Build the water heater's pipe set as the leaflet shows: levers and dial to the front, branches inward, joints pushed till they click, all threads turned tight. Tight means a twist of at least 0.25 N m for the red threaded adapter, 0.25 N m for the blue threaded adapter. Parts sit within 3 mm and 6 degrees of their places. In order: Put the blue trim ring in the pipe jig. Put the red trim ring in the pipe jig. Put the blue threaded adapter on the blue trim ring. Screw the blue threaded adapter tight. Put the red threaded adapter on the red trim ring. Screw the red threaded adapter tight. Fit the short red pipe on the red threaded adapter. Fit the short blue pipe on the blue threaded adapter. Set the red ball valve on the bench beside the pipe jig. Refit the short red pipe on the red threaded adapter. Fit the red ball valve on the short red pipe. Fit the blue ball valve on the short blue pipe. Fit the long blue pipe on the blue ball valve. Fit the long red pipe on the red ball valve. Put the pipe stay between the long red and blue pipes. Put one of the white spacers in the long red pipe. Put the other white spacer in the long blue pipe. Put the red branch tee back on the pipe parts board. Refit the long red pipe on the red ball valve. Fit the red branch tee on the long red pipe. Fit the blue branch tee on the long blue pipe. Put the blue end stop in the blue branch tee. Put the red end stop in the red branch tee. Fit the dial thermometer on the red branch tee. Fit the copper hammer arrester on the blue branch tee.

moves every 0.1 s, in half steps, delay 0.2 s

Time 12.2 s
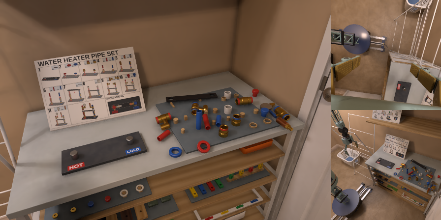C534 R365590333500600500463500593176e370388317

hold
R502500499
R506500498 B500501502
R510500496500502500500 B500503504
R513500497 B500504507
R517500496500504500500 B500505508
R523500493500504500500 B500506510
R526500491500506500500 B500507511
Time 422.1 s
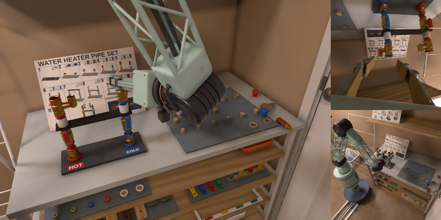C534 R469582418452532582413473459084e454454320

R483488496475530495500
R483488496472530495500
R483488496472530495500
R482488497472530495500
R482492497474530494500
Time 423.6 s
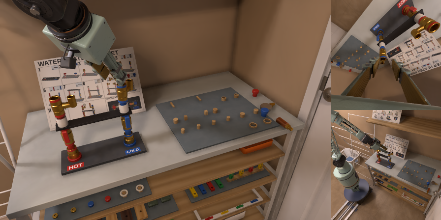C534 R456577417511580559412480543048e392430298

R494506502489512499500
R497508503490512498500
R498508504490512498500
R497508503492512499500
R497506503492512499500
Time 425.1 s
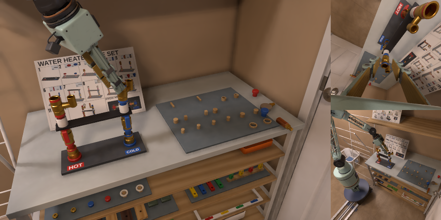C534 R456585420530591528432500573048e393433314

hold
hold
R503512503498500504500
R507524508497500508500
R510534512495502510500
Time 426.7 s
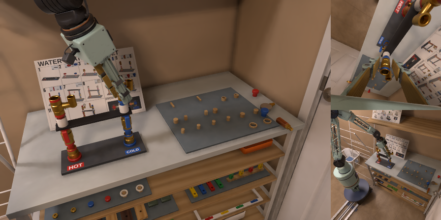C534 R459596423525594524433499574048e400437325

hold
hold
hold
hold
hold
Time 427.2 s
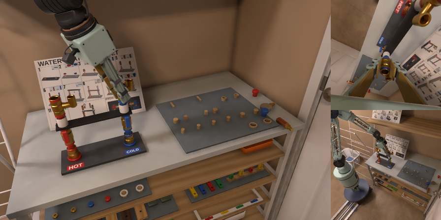C534 R459596423525594524433499574031e399437325

R500500500502494499500
R500500500502486499500
R499500498502476499500
R500500497502470499500
R500500497504468499500
R502498499504468499500
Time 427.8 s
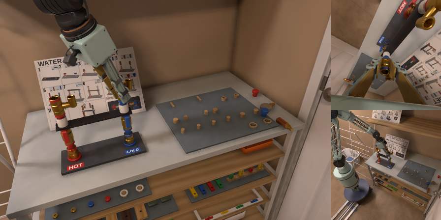C534 R459596423523593527424500565031e400437323

R502498499503468497500
R502498499503470497500
R502498499504470499500
R502498499503470500500
R503498497503470500500
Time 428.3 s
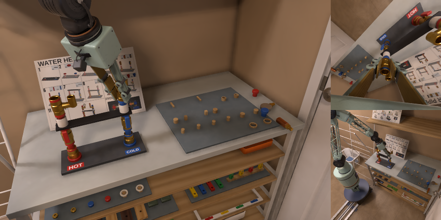C534 R459596422515592536408500538031e402436320

R502498499502468499500
R502498499502462499500
R503498500502458499500
R504498499501450502500
R504498499501444502500
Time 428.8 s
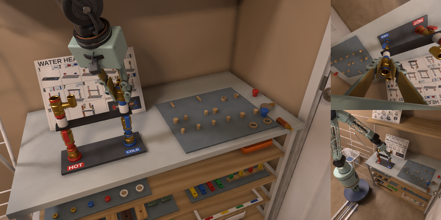C534 R460596422503592540400500506031e407437320

R506500500501440502500
R504500502501438502500
R504500502503438500500
R504500502503438500500
R503498503502438499500
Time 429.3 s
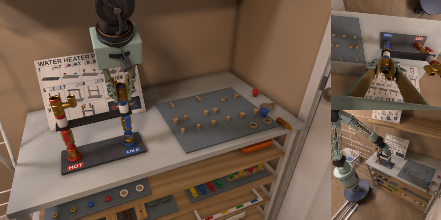C534 R461596422483591537409499458031e418441325

R504500505500438500500
R504500505500438500500
R504502505501438502500
R501500504501440502500
R501500504501442502500
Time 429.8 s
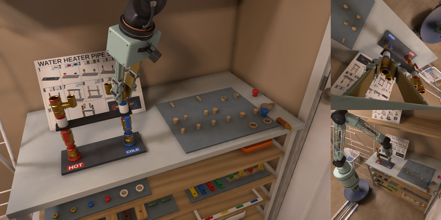C534 R462596423465591520452500412031e428448336

R500500503498450501500
R501502504500458500500
R498500504500470500500
R498498501501480502500
hold
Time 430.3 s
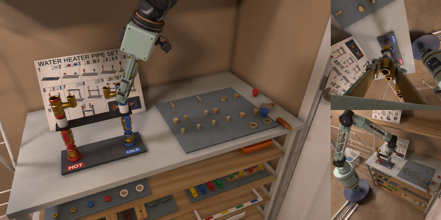C534 R462596424460591504491500400031e433454346

hold
R500498500500500500500
hold
R500500500
hold
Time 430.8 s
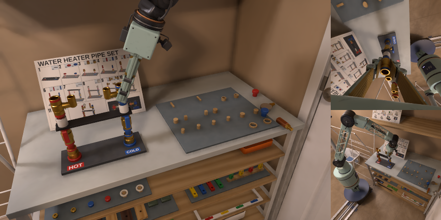C534 R462596424459591502497501400031e433455346

R497504500
R497510500
R496518501499500498500
R494526500
R494528500
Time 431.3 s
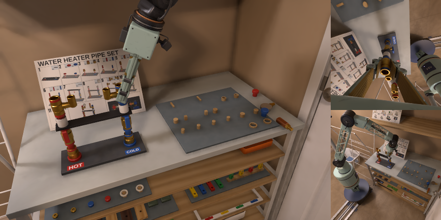C534 R462596424459591502497501400031e433455347

hold
R496524501499500498500
hold
hold
R497514500
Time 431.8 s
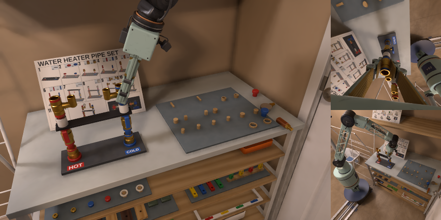C534 R462597424460591502497501400031e433455347

R500504500498500501500
R500498500
R500494500
hold
hold
R500494500500502503513
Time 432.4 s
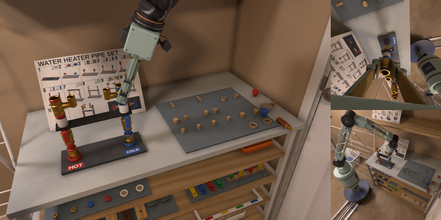C534 R462597424459591501498500400031e433455347

hold
hold
hold
hold
hold
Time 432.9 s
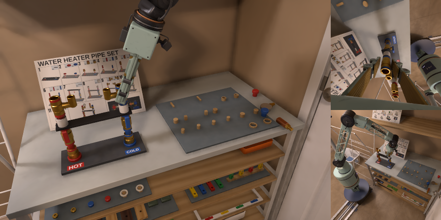C534 R462596424459591502497500400044e433455346

R502498499
R507484499
R516468500
R523454499
R527448501
R531454502500498500500
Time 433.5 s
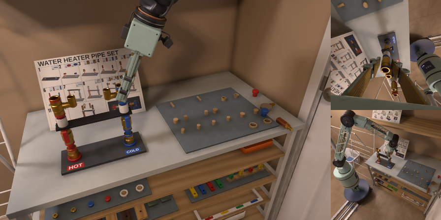C534 R464592424459591502497500400044e433454345

R536466506499498498503
R553484512500498497500
R574498521500496494500
R593510525501494492500
R600518530502492487500
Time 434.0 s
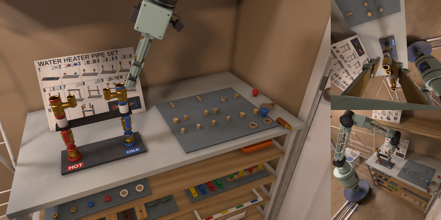C534 R475582425460592501498501400047e438457345

R604522529503492485500
R604526532504490483500
R604530532504490483500
R603530530504492480500
R603532533504492480500
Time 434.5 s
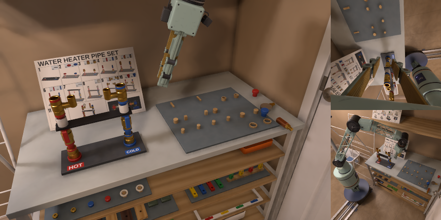C534 R501587433469595500506502400047e451468354

R600532533504490480500
R603536533504490480500
R601536532506492479500
R601536532506492479500
R600538533506490479500
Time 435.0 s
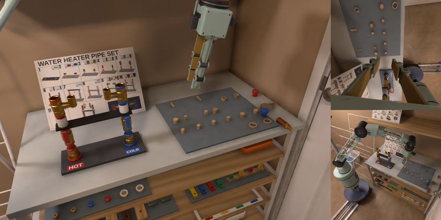C534 R528595441482598500515502401047e463482362

R601540532506490479500
R600540530504490480500
R600540533506492479500
R598542534506492479500
R598542531506490479500
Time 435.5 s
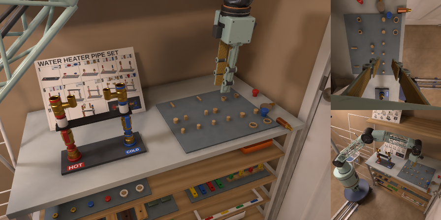C534 R554604448496600501524502403047e474498369

R601546532506490479500
R600548533506490479500
R597548533506490479500
R594550532506492482500
R590552531505494485500
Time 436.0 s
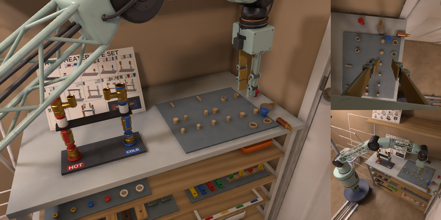C534 R579615456509599504533501406047e485519375

R576554527504496486500
R558548521504496489500
R536538514
R521530509
R508516506
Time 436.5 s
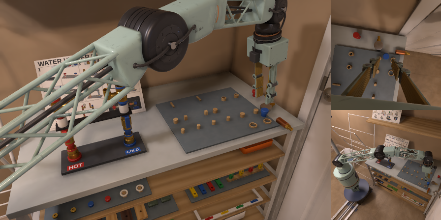C534 R598627462517598507538500407047e494544379

hold
hold
R500498500
hold
hold
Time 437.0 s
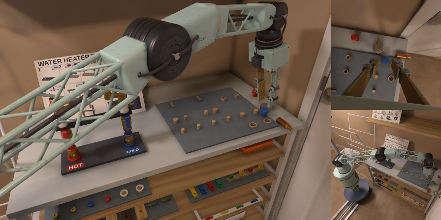C534 R599630463519598508538500407047e494544379

R504512502
R507526502
R507536502
R506534500
R505528503500502497500
